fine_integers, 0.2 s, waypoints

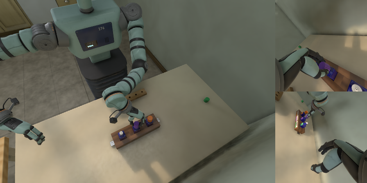R 466 -390 207, 38 -4 -92, 66 71 24, 45, tips 13 10 105, 21 67 105, 5 68 105. L 564 -2 114, 20 -14 -97, -43 -90 4, 19, tips 13 -23 104, 20 -53 105, 6 -54 104. Base. Camera 750 -101 724, -48 26 -83, 46 89 1
46629,-39001,20725,10584,25481,1558,4466,1291,1039,10450,2051,6739,10493,491,6791,10529,56355,-200,11436,29555,-6521,3536,1851,1304,-2272,10421,2018,-5320,10514,570,-5445,10445,0,0,0

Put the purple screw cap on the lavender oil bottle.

46641,-39027,20739,10580,25478,1544,4499,1217,1079,10450,2041,6704,10556,489,6809,10533,56585,-329,11228,29952,-6570,1844,355,1410,-4018,9917,1872,-4565,10227,527,-4746,10168,-5,1,-1
